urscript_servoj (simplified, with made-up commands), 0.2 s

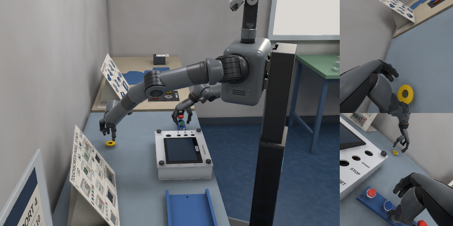R joints -12 48 -42 130 5 -54 33, 389 -143 77, 1 0 -100, 90 43 0, 44, tips 17 16 124, 26 77 125, 6 77 125, -13 40 67. L joints 74 35 -121 50 -12 14 122, 699 126 61, 0 0 -100, -82 57 0, 68, tips 17 -5 123, 27 -89 124, 6 -89 125, -13 -40 67. Torso joints 761. Base. Camera -180 1557 928, 32 -85 -41, -93 -36 1
right: servoj([-0.2073, 0.8375, -0.7254, 2.2748, 0.0865, -0.9438, 0.5816])
right: rq_move(138)
right: set_thumb([0.017, 0.016, 0.124])
right: set_index([0.026, 0.077, 0.125])
right: set_middle([0.006, 0.077, 0.125])
right: set_ring([-0.013, 0.040, 0.067])
left: servoj([1.2969, 0.6116, -2.1154, 0.8678, -0.2081, 0.2390, 2.1346])
left: rq_move(75)
left: set_thumb([0.017, -0.005, 0.123])
left: set_index([0.027, -0.089, 0.124])
left: set_middle([0.006, -0.089, 0.125])
left: set_ring([-0.013, -0.040, 0.067])
set_torso([0.761])
set_base([0.000, 0.000, 0.0000])

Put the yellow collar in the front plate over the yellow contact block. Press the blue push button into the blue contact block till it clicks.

right: servoj([-0.2089, 0.8384, -0.7251, 2.2756, 0.0850, -0.9423, 0.5815])
right: set_thumb([0.016, 0.016, 0.123])
right: set_index([0.026, 0.078, 0.124])
left: servoj([1.2977, 0.6123, -2.1160, 0.8698, -0.2086, 0.2377, 2.1355])
left: rq_move(76)
left: set_index([0.028, -0.089, 0.124])
set_base([0.000, 0.000, 0.0001])
